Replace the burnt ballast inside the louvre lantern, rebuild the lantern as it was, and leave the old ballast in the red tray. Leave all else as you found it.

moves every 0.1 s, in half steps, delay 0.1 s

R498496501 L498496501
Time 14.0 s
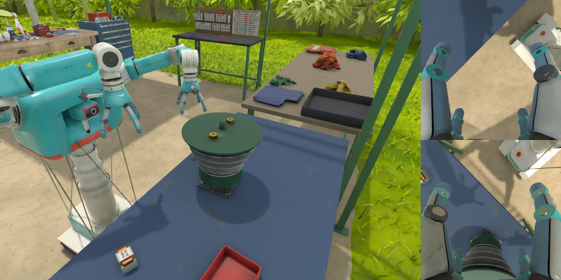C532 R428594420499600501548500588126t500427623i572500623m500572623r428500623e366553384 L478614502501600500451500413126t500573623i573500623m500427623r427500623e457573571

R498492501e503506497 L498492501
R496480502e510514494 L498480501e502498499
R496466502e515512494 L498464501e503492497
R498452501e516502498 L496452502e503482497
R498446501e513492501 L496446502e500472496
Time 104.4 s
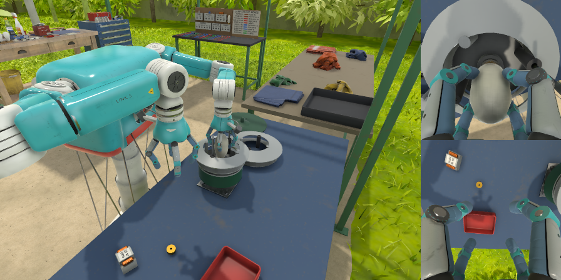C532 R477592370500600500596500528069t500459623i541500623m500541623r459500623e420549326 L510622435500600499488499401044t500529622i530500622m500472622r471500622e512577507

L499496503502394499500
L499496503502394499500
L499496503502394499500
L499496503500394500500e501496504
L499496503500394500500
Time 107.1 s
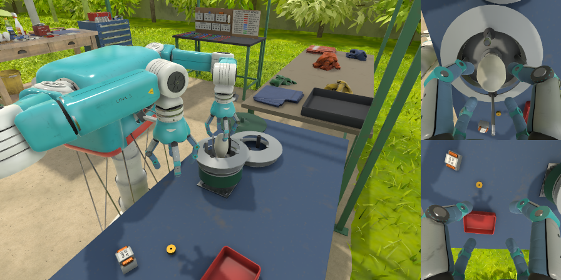C532 R477592370500600500596500528069t500459623i541500623m500541623r459500623e420549326 L510609435500600500600500509064t500539623i539500623m500462623r461500623e512567506

L498498501498616501500
L499498503500616500500
L498496501500614500500
L498496501498614501500
L498498501498616501500
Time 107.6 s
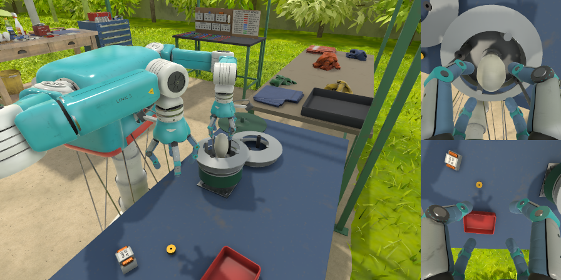C532 R477592370500600500596500528069t500459623i541500623m500541623r459500623e420549326 L510609435500600500554500416065t500539623i539500623m500460623r460500623e512566507

L498498501500616500500
L498498501500616500500
L498498501498616501500
L498496501498614501500
L498496501500614500500
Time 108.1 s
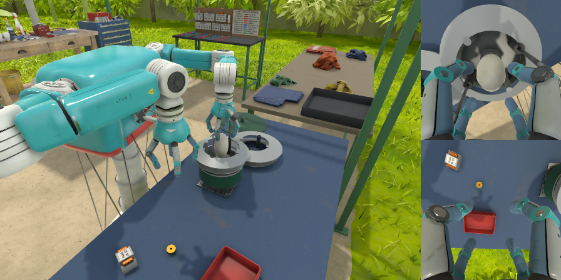C532 R477592370500600500596500528069t500459623i541500623m500541623r459500623e420549326 L511609435500600500451500413065t500539623i539500623m500460623r460500623e512565507

L498496501500616500500
L498498501500616500500
L498498501498616501500
L498496501498616501500
L498496501500616500500
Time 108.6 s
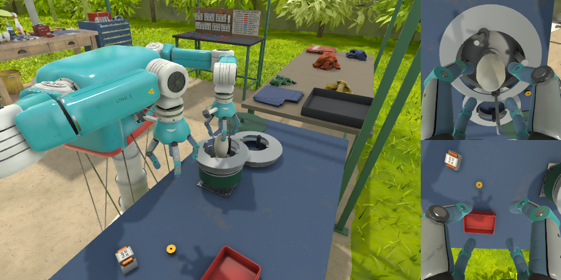C532 R477592370500600500596500528069t500459623i541500623m500541623r459500623e420549326 L510609435500600500400500504065t500539623i539500623m500460623r460500623e512564507

L498498501500616500500
L498502501500616500500e500508500
L498510501500608500500
L498524501500580500500
L498536501500546500500
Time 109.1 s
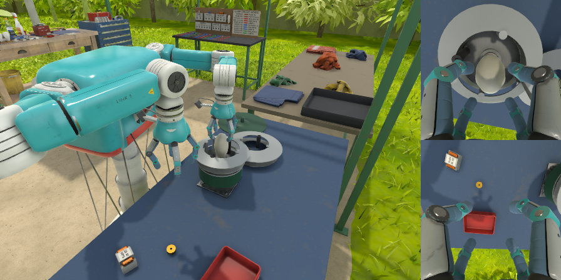C532 R477592370500600500596500528069t500459623i541500623m500541623r459500623e420550326 L511611435500600500452500588065t500539623i539500623m500460623r460500623e512565507

L498542501500522500500
L498538501500508500500
L498528501
L498516501500500500500
hold
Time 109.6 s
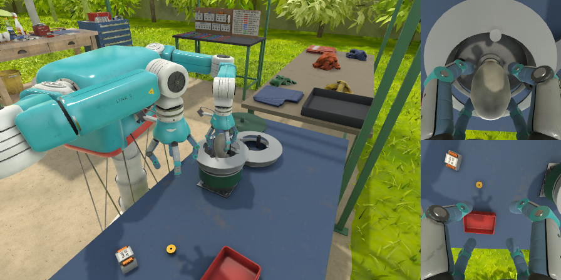C532 R477592370500600500596500528069t500459623i541500623m500541623r459500623e420549326 L510621435500600500467500594065t500539623i539500623m500460623r460500623e512571507

hold
L498498501
hold
Lt500496500i495500500m500504500r504500500
L498496501500496500500t500489500i489500500m500512500r512500500
L498496501500494500500t500492498i487500497m500512497r512500497
L500496500500492500500t500498500i497500500m500502500r502500500
L500498500500490500500t500498500i496500499m500503500r503500500
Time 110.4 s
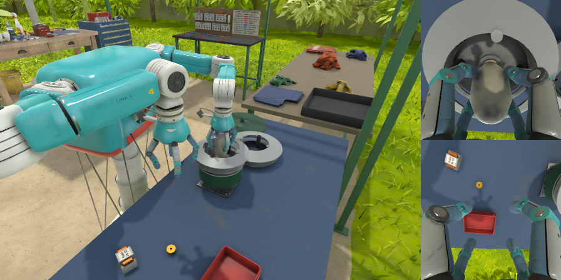C532 R477592370500600500596500528069t500459623i541500623m500541623r459500623e420550326 L510622435500600500464500593050t500531623i531500623m500468623r468500623e512571507

L499496503499486498500t500484495i477500492m500522493r522500493
L499496503499476498500t500472487i461500479m500538480r538500480
L498498501500442500500t500468482i456500470m500543471r543500471
L498496501500408500500r541500472
L498496501500392500500m500542472
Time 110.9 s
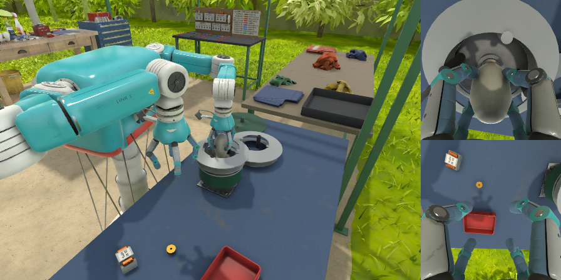C532 R477592370500600500596500528069t500459623i541500623m500541623r459500623e420550326 L510622435500600500441500581045t500529622i530500623m500471622r471500622e512571507

L498496501500390500500t500470483e499512503
L498496501500388500500
L498496501502390499500
L498496501502388499500
L498496501500390500500
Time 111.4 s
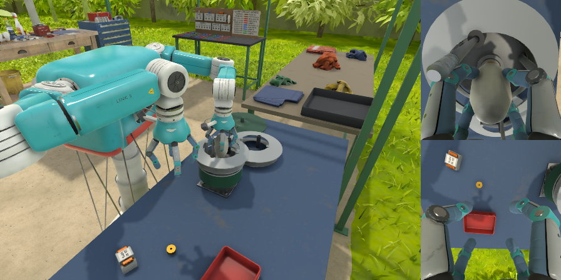C532 R477592370500600500596500528069t500459623i541500623m500541623r459500623e420549326 L510622435500600500400500491045t500529622i530500623m500471622r471500622e512573507

L498496501499390498500
L498496501502390499500e497514499
L498496501502388499500
L500496500500388500500
L498496501500390500500
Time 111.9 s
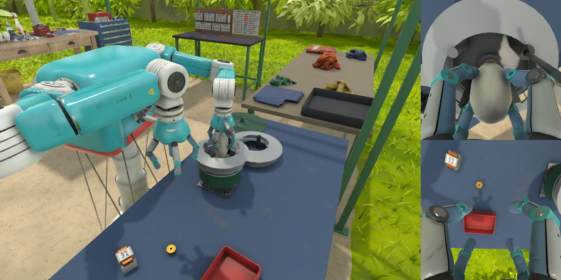C532 R477592370500600500596500528069t500459623i541500623m500541623r459500623e420549326 L510622435500600500458500409045t500529622i530500623m500471622r471500622e512576507

L499496503500390500500
L501496502502388499500
L499496503502388499500e497514497
L499496503502388499500e499502498
L499496503500388500500e503490501
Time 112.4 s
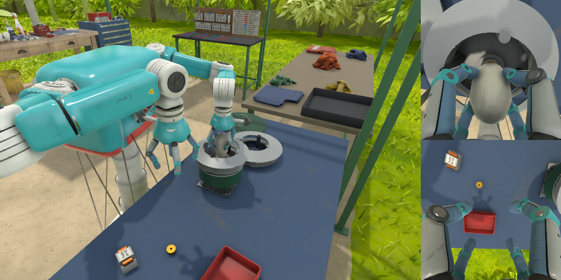C532 R477592370500600500596500528069t500459623i541500623m500541623r459500623e420549326 L510621435500600500557499418045t500529622i530500623m500471622r471500622e511578507

L499496503500388500500
L499496503500390500500
L499496503502390499500
L499496503502390499500
L499496503500390500500e502490499
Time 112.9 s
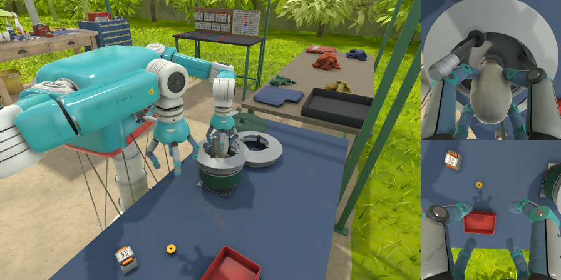C532 R477592370500600500596500528069t500459623i541500623m500541623r459500623e420549326 L510621435501600500600500509045t500529622i530500623m500471622r471500622e511578507

L499496503500390500500
L499496503500388500500
L499496503500396500500m501542472
L498492501500434500500m501542472
L498488501m501542472
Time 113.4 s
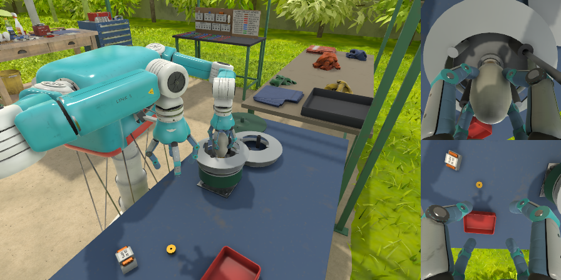C532 R477592370500600500596500528069t500459623i541500623m500541623r459500623e420549326 L511621435500600500545500589045t500529622i530500623m500471622r472500622e511578507

Lm501542472
L498494501500500500500m502542472
Lm502542472
Lm502542472
L498494501m502542472
L498480501m502542472
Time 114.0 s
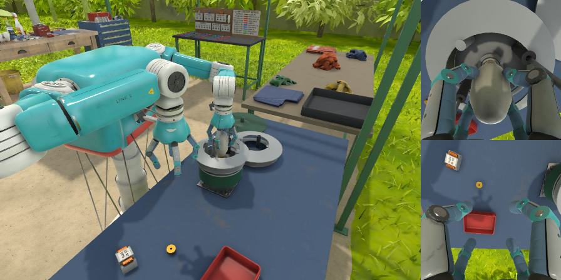C532 R477592370500600500596500528069t500459623i541500623m500541623r459500623e420549326 L511620435500600500535500594045t500529622i530500623m500471622r472500622e511578507

L498464501m502542472r540499473
L498452501m502542472e504464499
L498442501m502542472e505444503
L498422501i457499471m502542472e503420503
R499498504e500498500 L498406501i457499471m502542472e498396501
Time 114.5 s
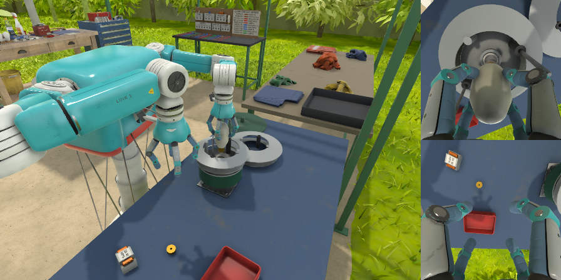C532 R477592370500600500596500528069t500459623i541500623m500541623r459500623e420549326 L510608435500600500535500594045t500529622i530500623m500471622r472500622e512570506

R508498523 L498394501i457499471m502542472r540499473e491388503
R517500545 L500392506i457499471m502542472r540499473e484394508
R528500566 L506400532i457499471m502542472r540499473e486406528
R533500580 L509420560i457499471m502542472r540499473e490420560
R536500589 L514446586i457499471m502542472r540499473e495438588
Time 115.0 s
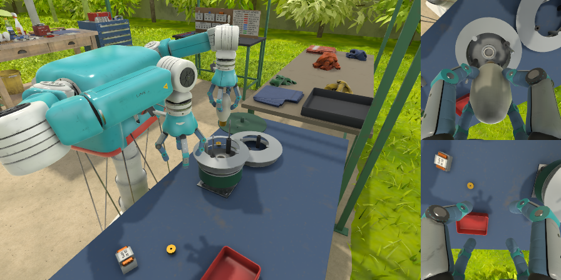C532 R482593381499600500596501528069t500459623i541500623m500541623r459500623e428549330 L511582439500600500535500593045t500529622i530500623m500471622r472500622e509542509

R536502591 L517470602i457499471m502542472r540499473
R536502591 L517488608i457499471m502542472r540499473
R536502591 L519496609i457499471m503542472r540499473
R536502591 L519498609i457499471m503542472r540499473
R536502591 L517496608i457499471m503542472r540499473
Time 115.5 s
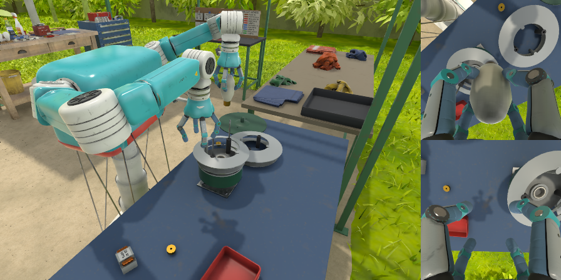C532 R492594405499600499596501528069t500459623i541500623m500541623r459500623e449550345 L517576467500600500535500594045t500529622i530500623m500471622r472500622e509534536

R536500591 L515496609i457499471m503542472r540499473
R536502589e549496579 L517498608i457499471m503542472
R532502584e539494573 L517498604i457499471m503542472
R530500577 L515496596i457499471m503542472
R525500563 L512496580i457499470m503542471r540499473
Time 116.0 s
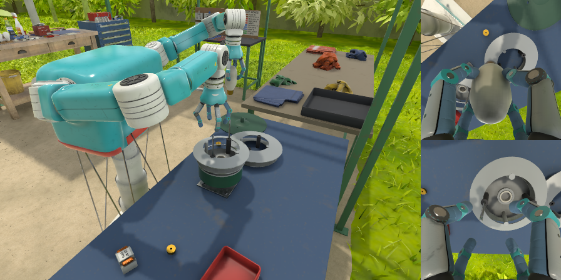C532 R502595430499600499596501528069t500459623i541500623m500541623r459500623e464549366 L522576497500600500535500594045t500529622i530500623m500471622r472500622e503536563

R518500547 L509498560i457499470m503542471r540499473
R508500525 L504498532t500470484i457499471m503542472r540499474
R503498508 Li457499471m503542472r540499474
Li457499470m503542471r540499473
R497496499502500499500 L497496499i457499470m503542471r540499473
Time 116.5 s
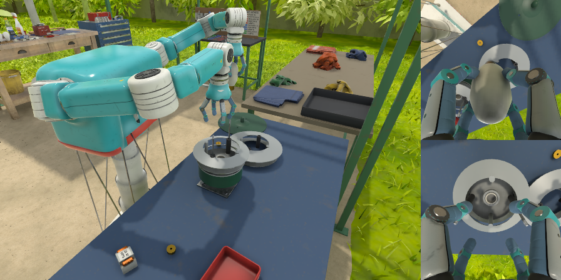C532 R506596438499600499596501528069t500459623i541500623m500541623r459500623e468549377 L524577507500600500535500593045t500529622i530500623m500471622r472500622e497538573

Li456499470m503542471r540499473
R499500498 Li456499470m503542471r540499473
R505516496 Li456499470m503542471r540499473
R513536494 Li456499470m503542471r540499474
R512558492500502500500 Li456499470m503542471r540499474
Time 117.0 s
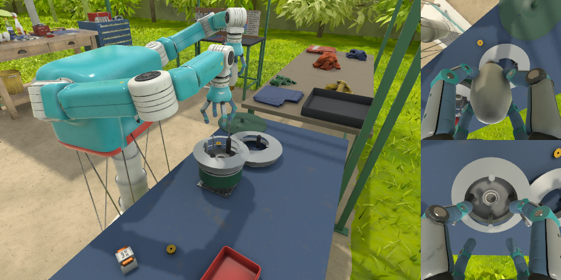C532 R507599438500600500596500528069t500459623i541500623m500541623r459500623e468551376 L523576507500600500535500594045t500529622i530500623m500471622r472500622e497538573

R508574493 Li456499470m503542471r540499474
R505580496499502498500 Li456499470m503542471r540499474
R502582499499502498500e501538497 Li456499470m503542471r540499474
R500570500 Li456499470m503542471r540499474
R498560501 Li456499470m503542471r540499474
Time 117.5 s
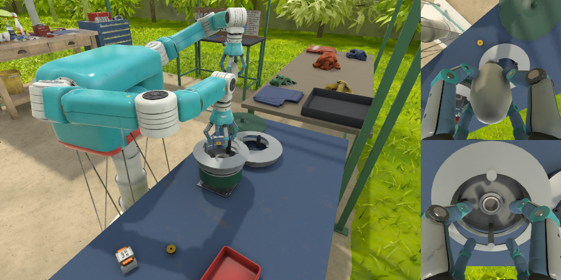C532 R509620436500600500597500526069t500459623i541500623m500541623r459500623e469561376 L524576507500600500535500593045t500529622i530500623m500471622r471500622e497537573

R498556501 Li456499470m503542471r540499474
R498550501 Li456499470m503542471r540499474
R498542501 Li456499470m503542471r540499474
R498536501 Li456499470m503542471r540499474
R498520501 Li456499470m503542471r540499474
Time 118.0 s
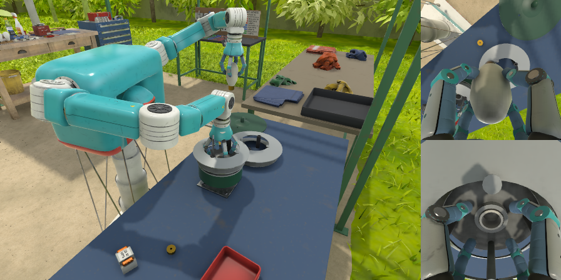C532 R509634436500600500597500526069t500459623i541500623m500541623r459500623e469570376 L524577507500600500535500594045t500529622i530500623m500471622r471500622e497537573

Li456499470m503542471r540499474
Li456499470m503542471r540499474
Li456499469m503542471r540499474
Rt500489500i510500500m500509500r490500500 Li456499469m503542471r540499474
Rt500492501m500510500 Li456499469m503542471r540499474
Rt500492501i510500500 Li456499469m503542471r540499474
Rt500494500i507500500m500506500r495500500 Li456499470m504542471r540499475
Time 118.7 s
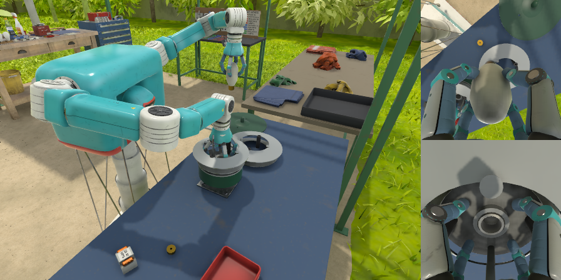C532 R509636436500600500597500526082t500452623i548500624m500547623r452500623e469572376 L524577507500600500535500594045t500529622i530500623m500471622r471500622e497537573

Rt500494500i505500500r496500500 Li456499470m504542471r540499475
Ri504500501m500503501r497500501 Li456499469m504542471r540499474
Rt500497501i504500501m500503501r497500501 Li456499469m504542471r539499474
Ri504500500r497500500 Li456499469m504542471r539499475
Rt500500502i504500500m500503501r497500501 Li456499469m504542471r539499475
Rt500499501i504500500m500503500r497500500 Li456499469m504542471r539499475
Rt500496500i505500499m500504500r497500500 Li456499469m504542471r539499475
Rt500493499i506500499m500504500r496500500 Li456499469m504542471r539499475
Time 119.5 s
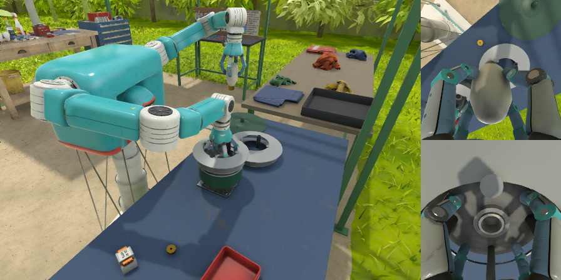C532 R509636436500600500597500526099t500444626i559500625m500557624r443500624e469572376 L524577507500600500535500594045t500529622i530500623m500471622r471500622e497537573

Rt500494499i507500499r497500500 Li456499469m504542471r539499475
R498494501t500495499m500503500r497500500 Li456499469m504542471r539499475
R498484501t500495499i508500498m500503500r497500500 Li456499469m504542471r539499475
R498468501t500494499i509500497m500503500r496500500 Li456499469m504542471r539499475
R496454501t500494499i510500497m500503500r496500500 Li456499469m504542471r539499475
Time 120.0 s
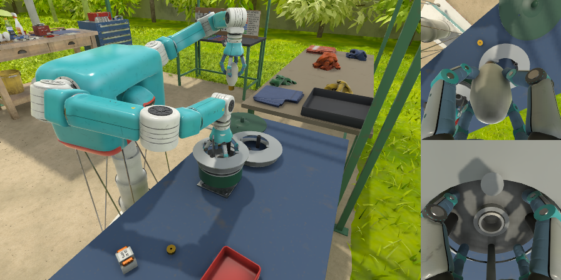C532 R509635436500600500597500526110t500438625i562500625m500561624r440500624e469571376 L524577507500600500535500594045t500529622i530500623m500471622r471500622e497537573

R497440503t500493498i510500497m500504500r495500499 Lt500471484i456499469m504542471r539499475
R496430501t500492497m500505499r493500498 Li456499469m504542471r539499475
R496424501t500490497m500507499r491500498 Li456499469m504542471r539499475
R496422501 Li456499469m504542471r539499475
R496422501 Li456499468m504542470r539499475
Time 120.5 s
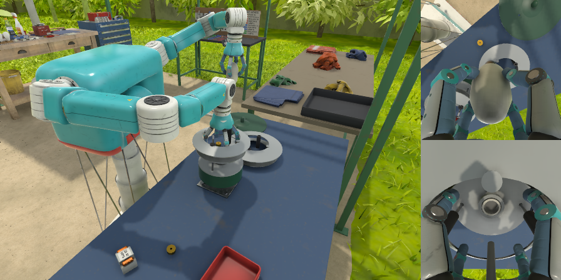C532 R510620436500600500597500526110t500438625i563500624m500562625r439500625e469563375 L524577507500600500535500594045t500529622i530500623m500471622r471500622e497537573

R496422501t500495499i505500499m500510497r492500498 Li456499468m504542470r539499475
R496420501t500493498i506500499r490500497e497454505 Li456499468m504542470r539499475
R496422501t500492498e495454504 Li456499469m504542470r539499475
R493424498t500491497i509500497m500510497r490500497e494462500 Li456499469m504542470r539499475
R476434485t500489497i510500497e487468479 Li456499469m504542470r539499475
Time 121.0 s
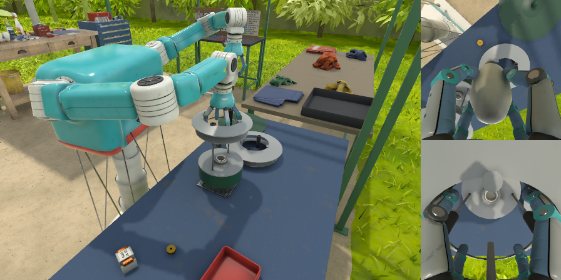C532 R509600436500600500597500526111t500438625i562500625m500562626r438500625e468552376 L524577507500600500535500594045t500529622i530500622m500471622r471500622e497537573

R455444466t500488496e479474456 Li456499469m504542470r539499475
R436464447e469486432 Li456499469m504542470r539499475
R426484434e458492417 Li456499469m504542470r539499475
R418494430 Li456499469m504542470r539499475
R416496431 Li456499469m504542470r539499475
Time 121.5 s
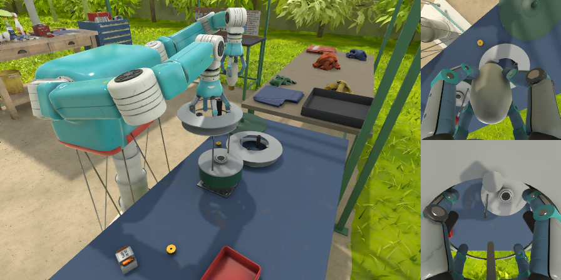C532 R497589425500600500597500526111t500437625i562500625m500562626r438500625e461546362 L524577507500600500535500594045t500529622i530500622m500471622r471500622e497537573

R416498431 Li456499469m504542470r539499475
R416502431 Li456499469m504542470r539499475
R421520433 Li456499469m504542470r539499475
R427542440 Li456499469m504542470r539499475
R443566454 Li456499469m504542470r539499475
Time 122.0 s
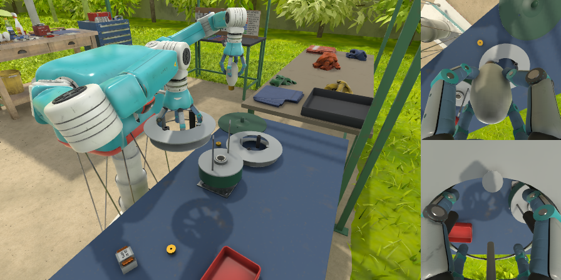C532 R475591406500600500597500526111t500437625i562500625m500562626r438500625e444548341 L524576507500600500535500594045t500529622i530500622m500471622r471500622e497537573

R459584465 Li456499469m504542470r539499475
R473596477 Li456499469m504542470r539499475
R483600487 Li456499469m504542470r539499475
R492602494e497558497 Li456499469m504542470r539499475
R496602499e500558500 Li456499469m504542470r539499475
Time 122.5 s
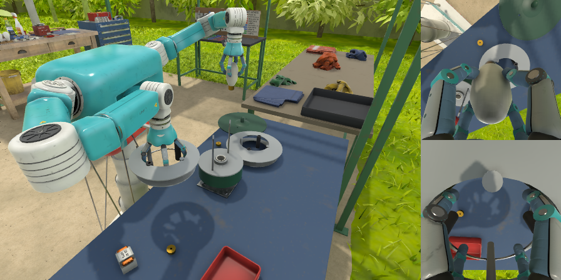C532 R464616397500600500597500526111t500437625i562500625m500562626r438500625e433561331 L524576507500600500535500594045t500529622i530500622m500471622r471500622e497537573

R498604501e501564504 Li456499469m504542470r539499476
R498602501e500566506 Li456499469m504542470r538499476
R500596500e499562509 Li456499469m504542470r538499476
R498586501e497554509 Li456499469m504542470r538499476
R498572501e497544509 Li456499469m504542470r538499476
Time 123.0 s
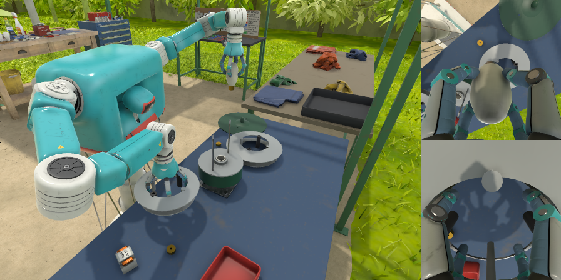C532 R464645397500600500597500526111t500437625i562500625m500562626r438500625e433579332 L524577507500600500535500594045t500529622i530500622m500471622r471500622e497537573

R498558501 Li456499469m505542470r538499476
R498544501 Li456499469m505542470r538499476
R498532501 Li456499469m505542470r538499476
R498524501 Li456499469m505542470r538499476
R498516501 Li456499469m505542470r538499476
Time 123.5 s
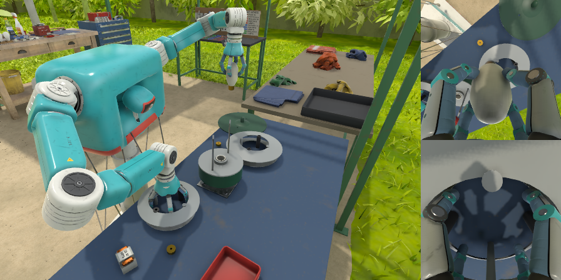C532 R464661397500600500597500526111t500437625i562500625m500562626r438500625e432588334 L524577507500600500535500594045t500529622i530500622m500471622r471500622e497537573

R497514499t500495499i508500498r491500498 Li456499469m505542470r538499476
Ri510500497r490500497 Li456499469m505542470r538499476
Rt500494499 Li456499469m505542470r538499476
Rt500492498 Li456499469m505542470r538499476
Rt500498498i502500498m500503498r497500498 Li456499469m505542470r538499476
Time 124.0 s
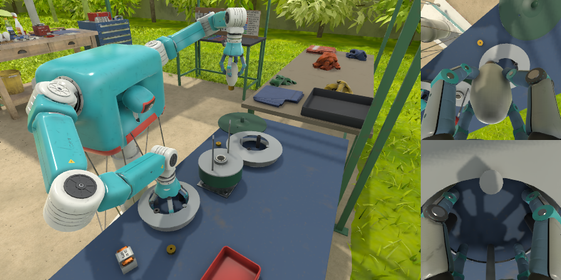C532 R464663397500600501597499526112t500437625i562500625m500562626r438500626e432589334 L523577507500600500535500594045t500529622i530500622m500471622r471500622e497537573

R496500499t500509498i494500498m500495498r505500498 Li456499469m505542470r538499476
R497498499t500509498r506500498 Li456499469m505542470r538499476
R497494499t500509499i492500499m500493499r507500499 Li456499469m505542470r538499476
R498490501t500507499i490500499m500492499r509500499 Li456499469m505542470r538499476
R498468501t500506499i489500499m500491499r510500499 Li456499469m505542470r538499476
